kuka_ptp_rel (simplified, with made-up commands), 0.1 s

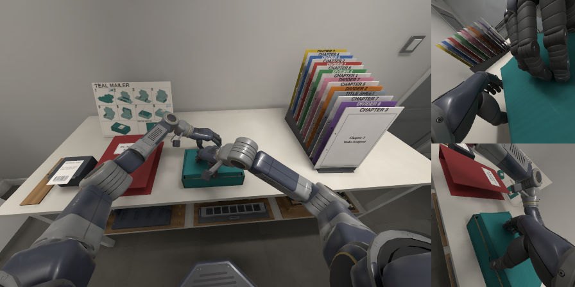R joints 31 53 -72 112 39 -77 25, 461 0 895, 9 8 -99, 77 62 12, 87, tips 15 -2 125, 21 100 125, 4 100 125, -12 96 122, -28 96 107. L joints 10 70 -65 35 114 -71 -82, 608 -28 853, -1 -34 -94, 3 94 -34, 56, tips 15 -11 124, 22 -82 125, 4 -82 125, -12 -83 122, -27 -85 109. Torso joints 507. Base. Head -5 44. Camera 116 -7 1372, 71 -6 -70, -8 -100 0

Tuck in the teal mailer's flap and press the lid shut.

R: PTP_REL {A1 -0.07, A2 0.24, A3 -1.35, A4 0.88, A5 -0.18, A6 -0.96, A7 1.80}
R: GRIP(90.0)
R: SET_middle({middle_x 0.0, middle_y 1.0, middle_z -1.0})
L: PTP_REL {A1 0.06, A2 0.07, A3 -0.02, A4 0.18, A5 -0.02, A6 0.00, A7 0.18}
L: GRIP(55.5)
SET_torso({t1 -0.9})
